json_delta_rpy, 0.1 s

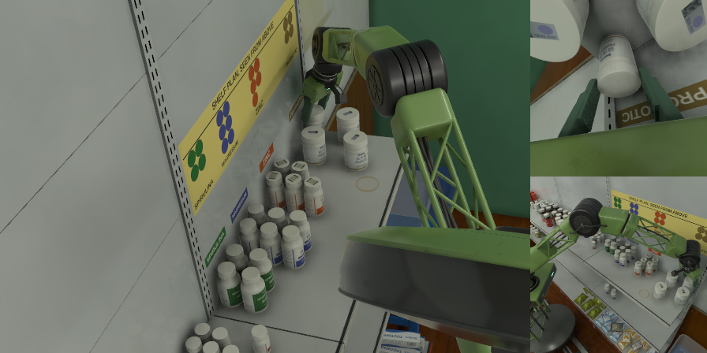R 1105 -106 86, 31 15 -94, -43 90 0, 59. Base. Camera -385 528 1145, 75 -24 -61, -38 -92 -11

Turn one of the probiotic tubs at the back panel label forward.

{"arm": {"position": {"x": -0.2, "y": 0.5, "z": -1.6}, "grip": 0.50}}
